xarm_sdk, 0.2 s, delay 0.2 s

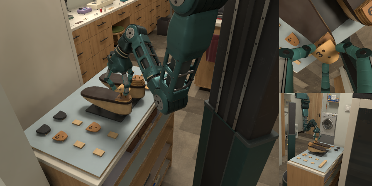R 192 -329 167, 1 1 -100, -90 43 0, 51, tips 0 -34 151, 30 17 151, -30 17 152. Base. Camera 351 427 664, -24 -79 -57, -94 33 -5
arm.set_servo_cartesian([192.0, -328.9, 167.4, -179.9, 0.5, -115.8])
arm.set_gripper_position(296)
arm.move_thumb(0.0, -33.5, 151.2)
arm.move_index(29.7, 17.1, 151.3)
arm.move_middle(-29.7, 17.1, 151.6)
base.move(0.0, 0.0, 0.0)

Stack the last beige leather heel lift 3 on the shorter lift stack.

arm.set_servo_cartesian([192.9, -329.7, 162.8, -180.0, 0.4, -114.0])
arm.set_gripper_position(212)
arm.move_thumb(0.0, -23.5, 148.0)
arm.move_index(15.6, 9.2, 146.8)
arm.move_middle(-14.6, 8.2, 146.1)
